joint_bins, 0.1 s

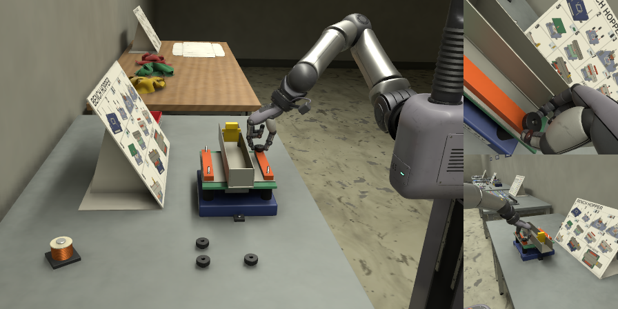R joints 169 52 21 137 -96 -53 76, 418 -170 108, -1 1 -100, 100 -9 -1, 9, tips 14 24 104, 12 55 105, 6 37 59, -8 34 52. Torso joints 634. Base. Camera 612 885 522, -11 -92 -38, -99 10 4

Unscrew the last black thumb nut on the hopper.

109 147 148 118 149 124 67 0 127 126 130 127 130 130 128 128 128 128 128 128 128 128 128 128
